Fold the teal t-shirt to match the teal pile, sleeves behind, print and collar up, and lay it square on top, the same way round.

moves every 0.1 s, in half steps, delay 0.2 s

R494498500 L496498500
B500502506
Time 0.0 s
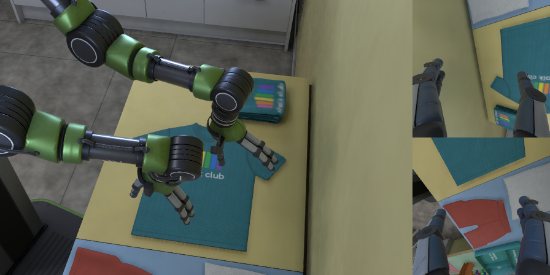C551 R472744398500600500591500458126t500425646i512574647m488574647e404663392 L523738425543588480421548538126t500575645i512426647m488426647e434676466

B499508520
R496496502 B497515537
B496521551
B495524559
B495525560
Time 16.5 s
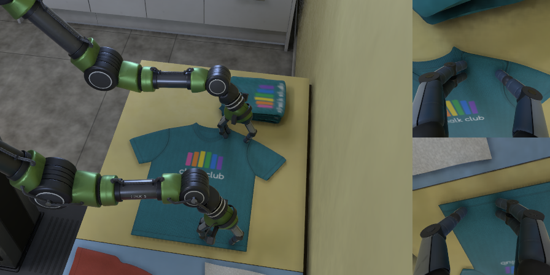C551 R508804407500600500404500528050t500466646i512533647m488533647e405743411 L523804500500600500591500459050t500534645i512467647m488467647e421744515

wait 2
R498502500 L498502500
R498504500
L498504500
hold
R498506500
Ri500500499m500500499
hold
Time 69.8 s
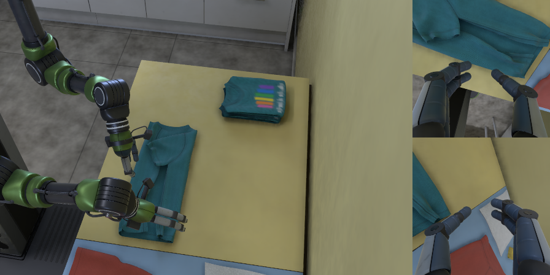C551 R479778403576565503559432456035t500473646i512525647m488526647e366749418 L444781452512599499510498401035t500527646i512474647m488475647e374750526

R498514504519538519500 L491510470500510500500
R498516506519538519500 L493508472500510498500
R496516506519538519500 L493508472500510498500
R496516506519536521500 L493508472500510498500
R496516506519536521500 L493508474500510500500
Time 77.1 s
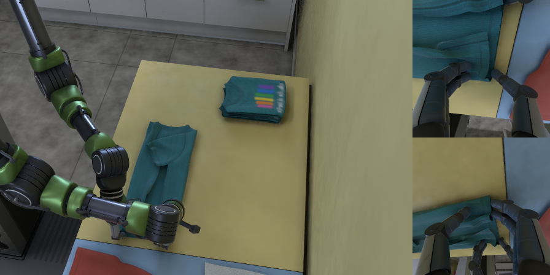C551 R471804410487599511467506406035t500473646i512525646m488526647e390741411 L441804416512599504484506401035t500527646i512474647m488475647e388744502

hold
R498504502i500501502
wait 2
Ri500501502
hold
Rt500504500i500497501m500496500 Lt500496500i500504500m500503501
Rt500505500i500495500m500495500 Lt500495500i500505500m500504500
Rt500505500m500495500 L500504502t500495500i500505500m500505500
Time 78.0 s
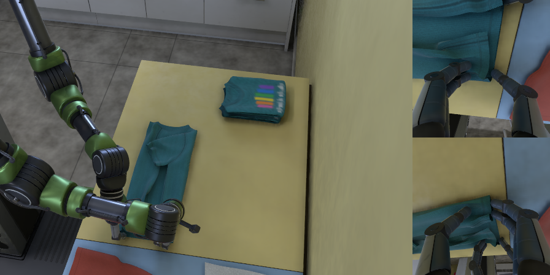C551 R471804411487599510467506406035t500473645i512525646m488525647e390741411 L441804416512599504484506401035t500527646i512475647m488475646e388744502

Rt500504500i500495500m500496500 Lt500496500i500505500m500505500
R498504504 L498504502t500496499i500504499m500503499
Ri500496500 Lt500486495i500511496m500511497
Rt500505499m500496499 Lt500478490i500517493m500517494
R496504504t500513495i500491498m500489497 Lt500483493i500513495m500514496
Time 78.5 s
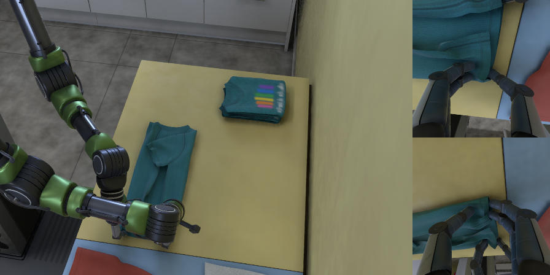C551 R472804410487599510467506406024t500480646i512522646m488519647e390741411 L441804416512599504484506401018t500517644i512483646m488480645e388744502

Rt500519492i500485496m500485495 Lt500494498i500506499m500506499
Rt500512495i500489497m500490497 Lt500501502i500502501m500501501
Rt500503500i500496500m500496500 Lt500503503i500500502m500499502
Rt500499502i500500501m500499501 Lt500504503i500499502m500498502
Rt500496502i500503501m500502501
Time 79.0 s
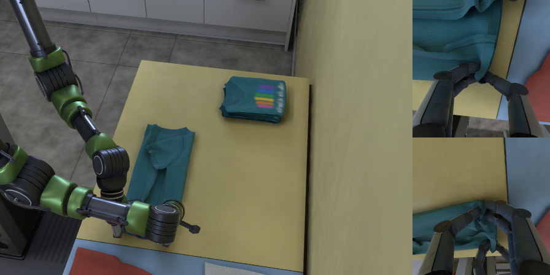C551 R471805411487599511467506406001t500492641i512513644m488510644e390741411 L441805416512599504484506401000t500507641i512491644m488489644e388744502

Rt500497502i500502501m500501501 Lt500503502i500499501
Lm500498501
Ri500502501m500501500 Lt500502501m500497501
Rt500499501m500501500 Li500499501
hold
R498502502t500506498i500497500m500495499 Lt500494498i500504499m500503500
Rt500515493i500491497m500488495 Lt500485493i500511495m500510497
R498504502t500522488i500484494m500482492 L500504504t500478487i500517491m500516493
Ri500484493 Lt500481489i500517492m500515493
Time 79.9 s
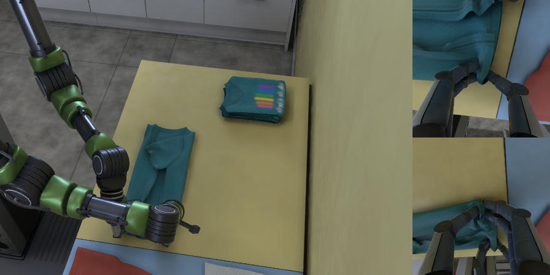C551 R471805411487599511467506406005t500489644i512513645m488510645e390741411 L441805416512599504484506401005t500511644i512490646m488489645e388744502

R498504502i500486494 Li500516493
Rt500519489
hold
R498504502
L498504502
hold
hold
hold
R498506502
L498502502
R498504502
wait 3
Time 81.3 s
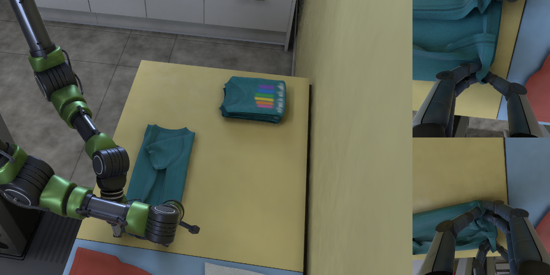C551 R471805411487599511467506406000t500493642i512509644m488508645e390741411 L441805416512599504484506401000t500506642i512492644m488492644e388744502

R500500504 L498500502
R500498506 L500498504
R500494508 L500494506
R500488510 L500488510
R500484510 L500484512
R500478512498500500500t500513494i500491497m500488495 L499478514
R499476514t500507497i500496499m500493498 L499476514
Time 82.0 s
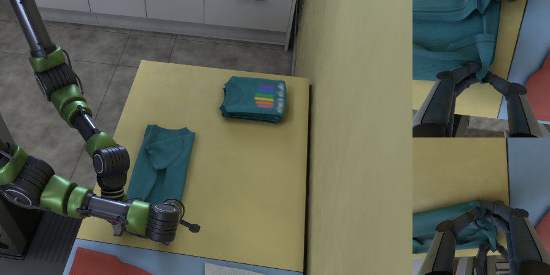C551 R471804412487598511467506406000t500494642i512509644m488508645e390741412 L441804417512599504484506401000t500506642i512492645m488492644e388744503

R499474518t500505498i500497499m500495498 L499474516
R501472520t500506498m500494498 L501472518498500500500
R501470522498500500500i500496499 L501470520
R503468522 L501470524
R503468526 L501468526
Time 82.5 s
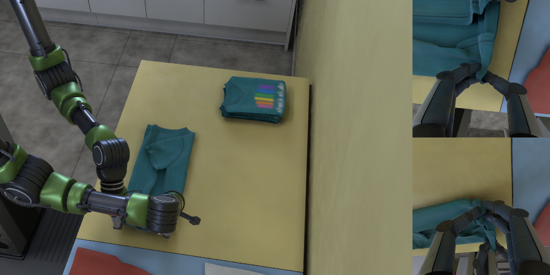C551 R472799415487599510467505406000t500493643i512510645m488508645e389742413 L441799420512599503484505401000t500506642i512493645m488492644e387745505

R503466528498500500500t500507497i500495498m500493497 L503466528498500500500
R503464532 L503464530
R503462532498500500500 L503462534
R503460536498500500500 L503462534498500500500
R505460536496500502500 L503460536
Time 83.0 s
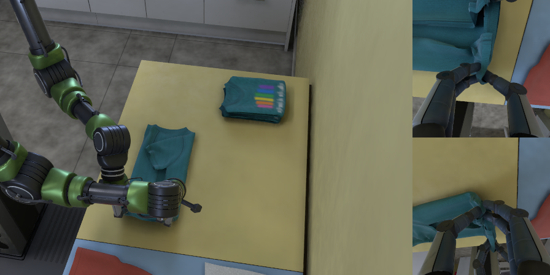C551 R472792420487599509467504406000t500493643i512511645m488508645e389742415 L442792425512599502484504401000t500506642i512493645m488492644e385746509

R505460538 L505460538498500500500
R504458540 L504458540
R504458540498500500500 L504458540498500500500
R504456540496500500500 L502456542498500500500
R504456542 L502456542
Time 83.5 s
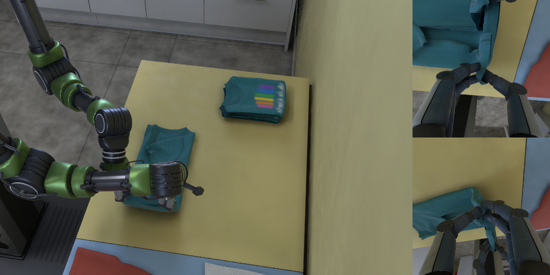C551 R474784427486599507467502406000t500493643i512511645m488508645e390742417 L443784433512599501484503401000t500506642i512493645m488492644e384747513

R504456544496500500500 L504456542498500500500
R504456546 L506458546498500502500
R504458548496500500500 L504460548496500502500
R506460550 L504462550
R506464552 L504464550
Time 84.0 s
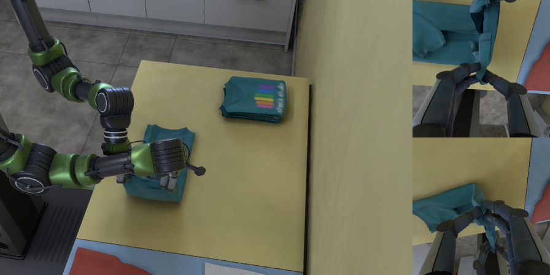C551 R475775436486599504467499406000t500493643i512511645m488508645e392741420 L444775441511599499484500401000t500506642i512493645m488492644e383748516

R506466554498500500500 L506466552498500500500
R506468554496500500500 L506470556
R506470556 L506472558498500500500
R506474554 L506474554
R504482540498500500500 L504482540
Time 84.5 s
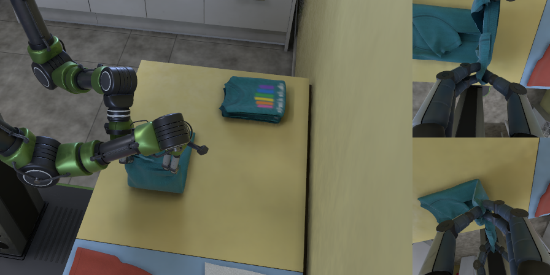C551 R476768447486599502467497406000t500493643i512511645m488508645e396739425 L446768452511599496484498401000t500506642i512493645m488492643e381749520

R501490522 L501490520500500500500
L500496508
hold
hold
hold
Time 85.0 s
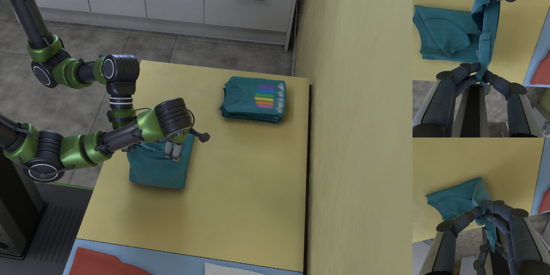C551 R477766453486599501467496406000t500493643i512511645m488508645e398738428 L447765458511599496484498401000t500506642i512493645m488493643e380749523

hold
hold
L498500498
hold
hold
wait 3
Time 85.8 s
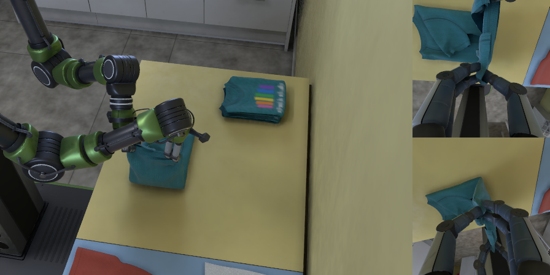C551 R477766453486599501467496406000t500493643i512511645m488508645e398738428 L447766458511599496484498401000t500506642i512493645m488493643e380749523

R500500508 L498500508498500500500
R501500514 L499500516
R501500522 L501502524496500500500
R501502526498498500500 L501502528
R501504530 L501504530
R501506532498500500500 L501506532
R503508534498500500500 L503508534498500500500
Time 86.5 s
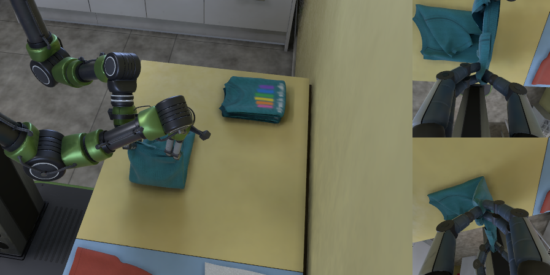C551 R478766457486599500467495406000t500493643i512511645m488508645e398737429 L447766462511599494484496401000t500506642i512493645m488493643e378750525

R503510536 L503510534
R503512536498500500500 L503514536
R503516536 L503518538498500500500
R503520538498500498500 L503522538
R503524538496500498500 L503524538
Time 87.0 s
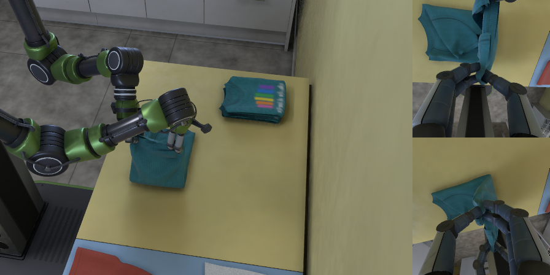C551 R478768464485599499467494406000t500493643i512511645m488508645e399736433 L448768469511599493484495401000t500506642i512493645m488493643e375750528

R503528538 L503530538
R503532538 L503532538498500500500
R503534538498500500500 L503534538
R503536538498500500500 L503536538
R503534538498500500500 L503536538498500500500
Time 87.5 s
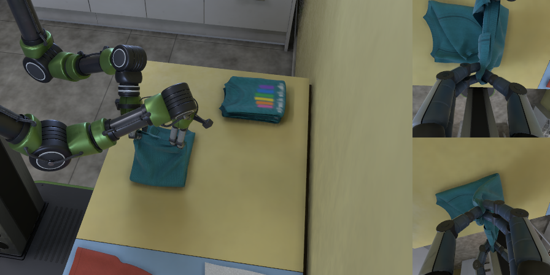C551 R479773471486599497467492406000t500493643i512511645m488508645e400736435 L449774476511599492484493401000t500506642i512493645m488493643e371751530

R502534540498500500500 L503534538
R502534540498500500500 L501534538498500500500
R503534538496500500500 L501534538498500500500
R503534538 L503534538498500500500
R503532536 L503534538498500500500
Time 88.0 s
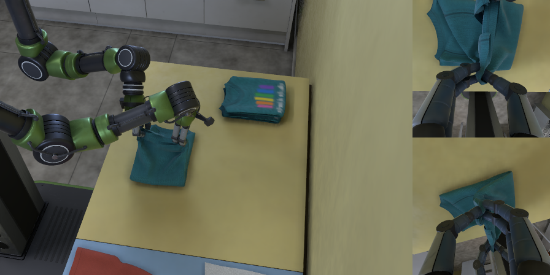C551 R480781479485599495467490406000t500493643i512511645m488508645e401734439 L450781484511599490484492402000t500506642i512493645m488493643e367751532

R503532536498500498500 L503532536
R503530534 L501532534498500500500
R501530534498500500500 L501530534
R503528534498500500500 L501530534498500500500
R503526532 L501528532
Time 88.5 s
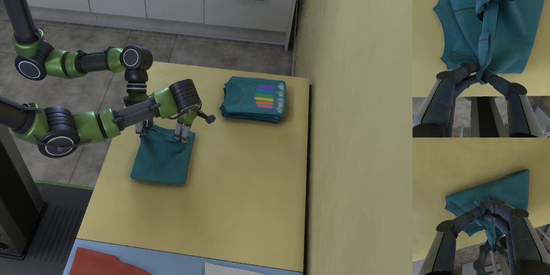C551 R481789488485599493467488406000t500493643i512511645m488508645e403731444 L451789493511599488484490402000t500506642i512493645m488493643e364751532

R501526530498500498500 L503526530
R501524528 L503524528498498500500
R501522526 L501522526
R501518524498500500500 L501520524
R501516522 L499518522
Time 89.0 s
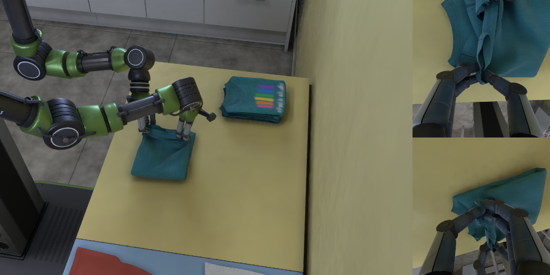C551 R482795494485599491467487406000t500493643i512511645m488508645e406728448 L452795500511599487484488402000t500506642i512493645m488493643e362751532

R501514520 L501514520
R499512516 L499512516
R500506510 L500508510
hold
hold
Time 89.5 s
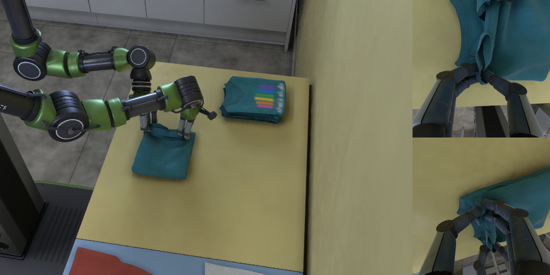C551 R483798499485598490467486407000t500493643i512511645m488508645e408725451 L452798504511598486485488402000t500506642i512493645m488493643e362751532

hold
hold
hold
R498500498
L498498498
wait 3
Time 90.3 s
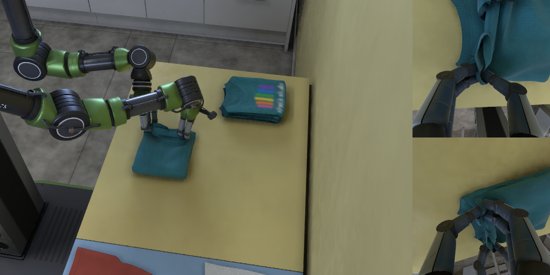C551 R483799499485598490467486407000t500493643i512511645m488508645e409725451 L452799504511598486485488402000t500506642i512493645m488493643e362751532

R498498498
hold
hold
R498498498
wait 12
R498498500 L498498500
R498498502t500502498i500498499m500497498 L498498502t500488493i500510495m500508496
R500498504t500489502i500509501m500510501 L500498504t500505500i500494500m500493501
R500498506t500477502i500518501m500521501 L500498506498502500500t500522503i500479502m500479503
R500498508t500476502i500520501m500522501 L500498510t500526504i500476502m500476503
R500498510i500514501 L500498512t500522503i500481502
R502498512m500507500 L500498512500500498500t500510501
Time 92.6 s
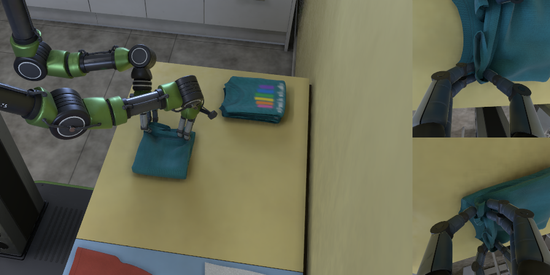C551 R483799500485598490467486407026t500478645i512522646m488521646e409724451 L452799505511598486484487402020t500518644i512481646m488481646e363751532

R502496512i500502500 L502498512t500503500i500497500m500497500
R500496510 L500498510
R498498508 L500498510
R500498506 L500498508
R500498504
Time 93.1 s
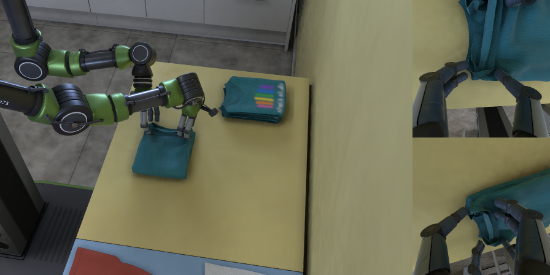C551 R483799503485598490467486407047t500467645i512532646m488531646e411722453 L453799508511598485484487402048t500533646i512468647m488468647e363751532

hold
R498498500
L498500500
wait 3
R496500496504500496500 L500500496504500496500
R494502494506500492500 L502502492506500490500
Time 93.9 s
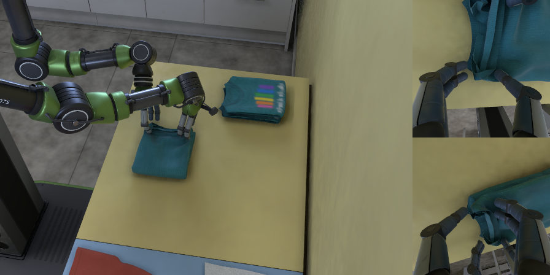C551 R484799503485598490467486407047t500467645i512532646m488531646e411721454 L453799509511598485484487402048t500533646i512468647m488468647e363751531

R492504492508500490500 L502504490508500488500
R490506492508500490500 L502504488509498486500
R492506492508500490500 L504506488509498486500
R492506492508500490500 L504506490509498486500
R494504498 L504504498506500490500
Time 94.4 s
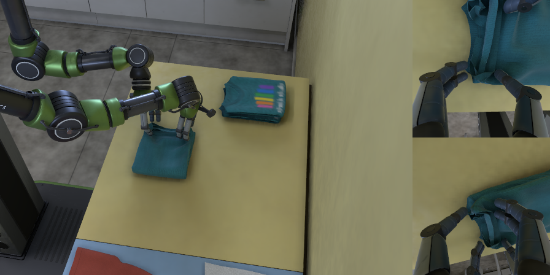C551 R483800502491599495467493406047t500467645i512532646m488531646e406727450 L454800507519598491484494401048t500533646i512468647m488468647e360750532

R498500506504500496500 L502502506
R500500512 L502500512
R499500516 L501500516
R499500516 L501500516
R499498516 L501500516
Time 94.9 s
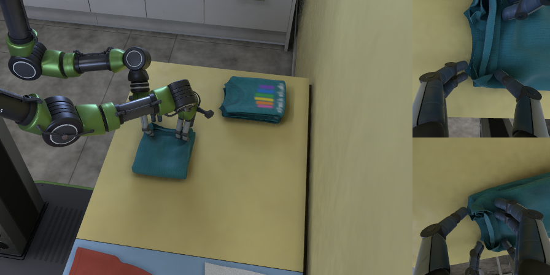C551 R483801503494600498467496406047t500467645i512532646m488531646e404729449 L455801508523597493484497401048t500533646i512468647m488468647e359750532

R501498514 L501500514
R501498514 L501500514
R501498514 L501500514
R499500516 L499500516
R499500516 L499500516
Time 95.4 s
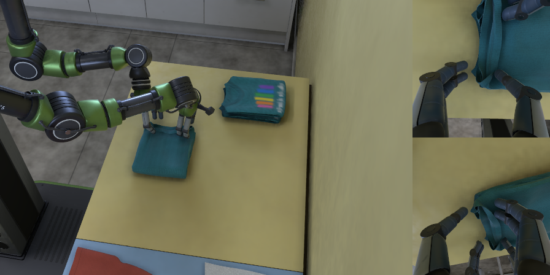C551 R483801507494600498467496406047t500467645i512532646m488531646e405727452 L456801512523597493484497401048t500533646i512468647m488468647e359750532

R501500516 L499500516
R501498516 L501500514
R501498514 L501500514
R499500514 L501498516
R499500514 L501498516
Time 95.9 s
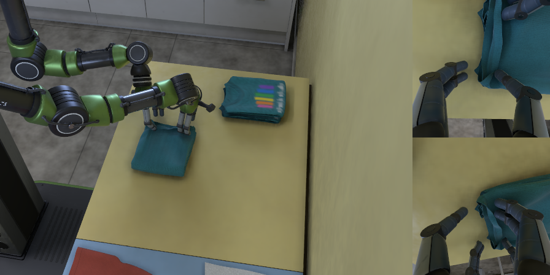C551 R484801510494600498467496406047t500467645i512532646m488531646e407725454 L456801515523597493484497401048t500533646i512468647m488468647e360750531

R501498516 L501498516
R499498514 L501500516
R501498514 L501500514
R499498514 L501500514
R500498510
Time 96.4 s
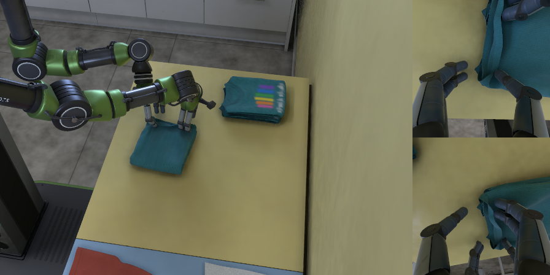C551 R484801514494600498467496406047t500467645i512532646m488531646e410721457 L457801519523597493484497401048t500533646i512468647m488468647e361750531

hold
hold
L498498500
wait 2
R498494498498498502500t500502500i500498500m500498500 L498494498500502502500t500497500i500503500m500502500
R500490496498496502500t500503500 L498490498498506504500i500502500
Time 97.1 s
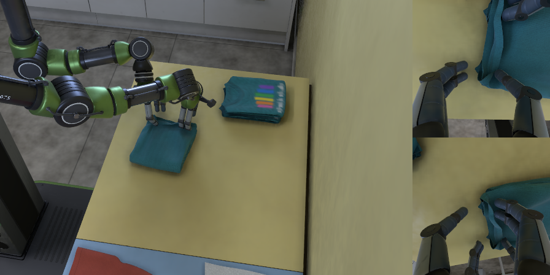C551 R485801515494600498467496406047t500467645i512532646m488531646e410720458 L457801521523597493484497401048t500533646i512468647m488468647e361750531

R500486494496494504500t500511498i500492499m500492499 L498488498498508504500t500488497i500509498m500509498
R500488490496494504500t500502500i500499500m500499500 L496488498498508506500t500498500i500502500m500501500
R500490490496496504500t500511497i500491498m500491498 L494492496498508506500t500489497i500509498m500508498
R500494488496496504500t500498501i500500501m500501501 L494494494498508506500t500502501i500499501m500499501
R500496488496496506500m500501501 L494496494498508506500
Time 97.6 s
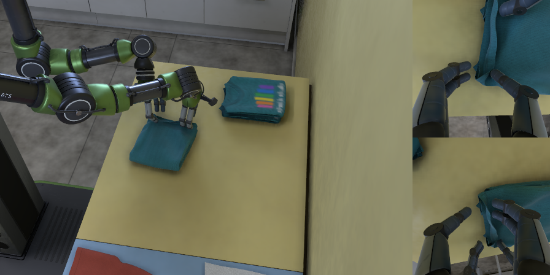C551 R485800514492600495470493405034t500474644i512526646m488526646e413717459 L457800520519598491479495402034t500526644i512474646m488473646e364751531

R502498490496496506500i500503501 L496500496496508508500
R502504494496496506500 L496504498496508508500
R500506496496496504500 L498506498498508506500
R496504496496496502500 L498506498498506504500
L498502498
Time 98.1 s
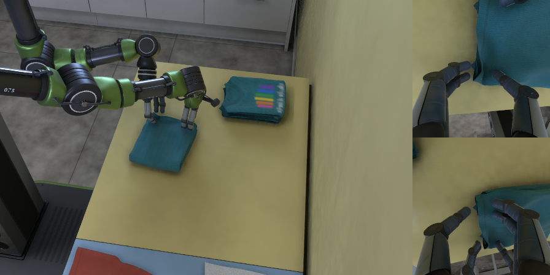C551 R486800513488599492473489404037t500472645i512527647m488527647e417711460 L456800520514598488475492404037t500528645i512473647m488473647e367751531

hold
hold
hold
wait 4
R496500498 L498502500
R494504496e522462509 L498506502
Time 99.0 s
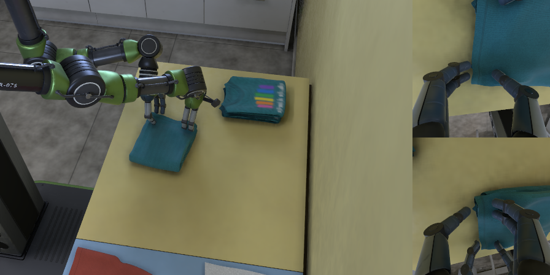C551 R486801513488599491474488404037t500472645i512527647m488527647e420706462 L456801519512598487473491404037t500528645i512473647m488473647e368751532

R494506494e516472505 L498510502502500500500
R494504494502502500500e504498498 L498510502
R494504494e496514494 L498508500
Re496512496
R494498496500500500500
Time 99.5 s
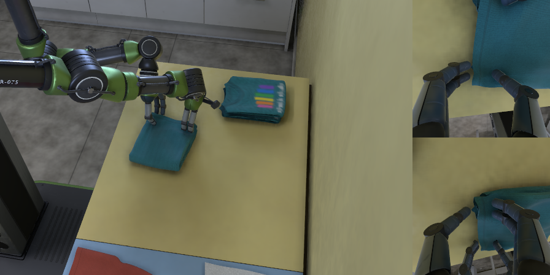C551 R485802512487599491474488404037t500472645i512527647m488527647e421704463 L456803520512598487473491404038t500528645i512473647m488473647e368751532

hold
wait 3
Lt500501501
R496500496 L498500498
R494502496
R494502496 L498502498
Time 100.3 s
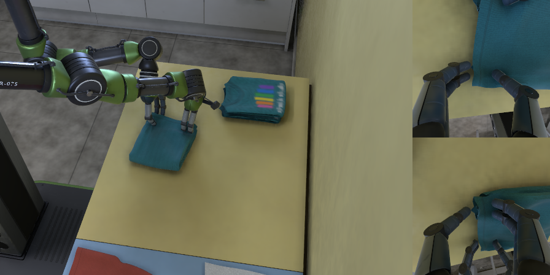C551 R485802512487599491474488404037t500472645i512527647m488527647e421704462 L456803520512598488473491404038t500529646i512473647m488473647e368751532

hold
Lt500499499
hold
hold
Re508488502 L498500500
Rt500505500i500495500m500495500 Lt500495500i500505500m500505500
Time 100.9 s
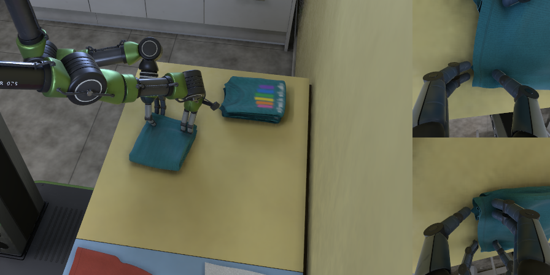C551 R485803512487599491474488404037t500472645i512527646m488527647e421704463 L456803520512598488473491404038t500528645i512473647m488473647e368751532

Lt500496500
Rt500505500i500495500m500495500 Lt500496500i500505500m500505500
Rt500503499i500498499m500497499 Lt500496499i500503499m500503499
R496498498t500510497i500492498m500492498 L500500498t500486496i500511497m500510497
R496500496t500503499i500498499m500497499 L500502498t500477491i500517494m500517494
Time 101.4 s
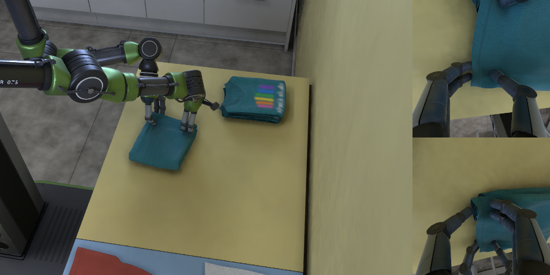C551 R485803512487599491474488404028t500477645i512522646m488522647e422703463 L456803520512598487473491404029t500525645i512478647m488478647e368751532

R494502496t500506498i500495499m500495499 Lt500480492i500516495m500516495
Rt500508497i500493498m500493498 Lt500490497i500509498m500509498
Rt500506499i500495499m500495499 L498502498t500498500i500503500m500503500
Rt500501501i500498500m500498500 Lt500500502i500501501m500501501
Rt500497502i500500501 Lt500502502i500499501m500500501
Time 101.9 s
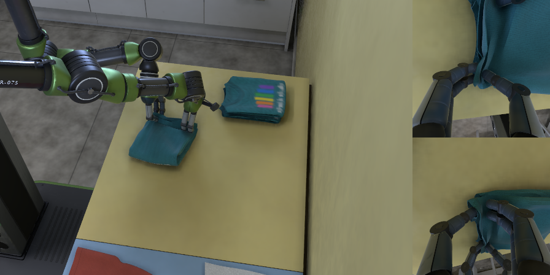C551 R485804512487599491474488404008t500488642i512515644m488513644e422703463 L456804520512598488473491404003t500510641i512490644m488489644e368751532

Rt500497502i500501501m500501501 L498502498t500503502i500499501m500499501
Rt500497501i500501501m500501501 Li500499501
Rt500498501i500501501m500502501 Lt500503502i500499501m500499501
Rt500498501 L498502498i500499501m500499501
Ri500501501 Lt500503502m500499501
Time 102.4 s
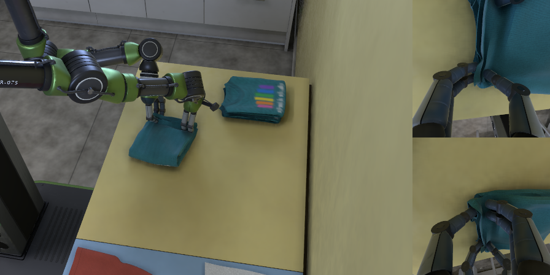C551 R485804512487599491474488404013t500485644i512515645m488514645e422703463 L456804520512598488473491404007t500512643i512488645m488487645e368751532

L498504498
Rm500501501
Rt500499500 L498502498
hold
hold
L498504498
hold
Ri500502501
L498502498
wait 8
L498504498
hold
hold
L498502498
hold
hold
hold
L498504498
hold
hold
L498502498
hold
hold
L498504498
hold
hold
L498502498
hold
hold
L498504498
hold
hold
Rt500505499i500497500m500497499 Lt500497499i500504499m500504499
R496502496t500514495i500490497m500490497 L498502498t500489495i500511496m500511496
R494504496t500522489i500484493m500483493 Lt500481490i500517492m500517492
R494504496t500521489i500483493m500483493 Lt500480489i500517492m500518492
